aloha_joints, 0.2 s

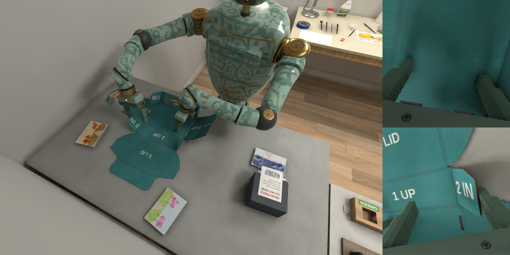R joints 93 35 -79 75 116 -91 53, 640 -180 64, 14 30 -94, 22 -94 -26, 82. L joints 82 13 -76 92 102 -101 28, 507 -35 17, 6 -26 -97, -98 -22 0, 90. Torso joints 229. Base. Camera 901 347 707, -47 -38 -80, -63 78 0
[1.435, 0.235, -1.332, 1.602, 1.776, -1.756, 0.491, 0.81, 1.631, 0.614, -1.376, 1.304, 2.033, -1.587, 0.927, 0.75, 0.229, 0.000, 0.000, 0.000]

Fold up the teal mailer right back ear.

[1.416, 0.231, -1.338, 1.594, 1.748, -1.742, 0.479, 0.82, 1.673, 0.547, -1.409, 1.261, 2.079, -1.669, 0.968, 0.52, 0.228, 0.000, 0.000, 0.000]
